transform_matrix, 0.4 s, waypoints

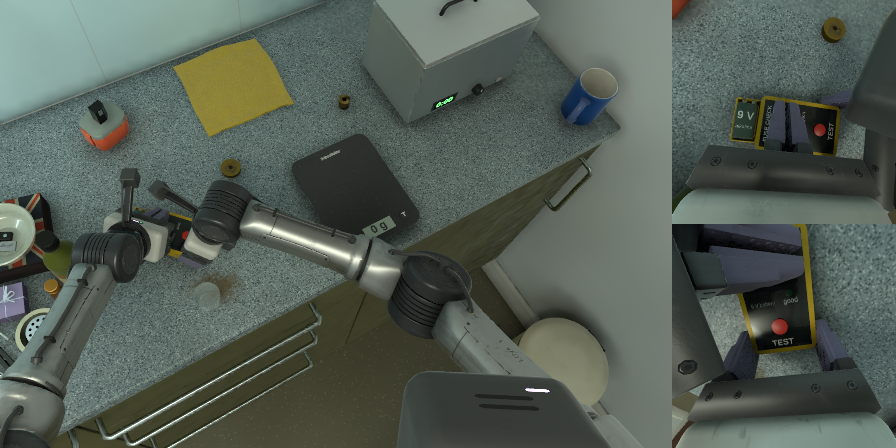R 684 2 924, 27 25 -93, 68 -73 0, 69. L 741 48 947, 48 -52 -71, -73 -68 0, 3. Base. Camera 259 57 1870, 32 -27 -91, -51 -86 8
right matrix: 0.681 0.679 0.274 0.684 0.631 -0.734 0.251 0.002 0.371 0.003 -0.928 0.924; gripper: 0.069
left matrix: 0.481 -0.732 0.483 0.741 -0.517 -0.682 -0.518 0.048 0.708 0.000 -0.706 0.947; gripper: 0.003
base: 0.000 0.000 0.000

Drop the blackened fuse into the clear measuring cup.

right matrix: 0.680 0.679 0.276 0.685 0.630 -0.734 0.254 0.002 0.375 0.002 -0.927 0.924; gripper: 0.060
left matrix: 0.460 -0.754 0.468 0.732 -0.527 -0.656 -0.540 0.055 0.715 0.002 -0.699 0.971; gripper: 0.000
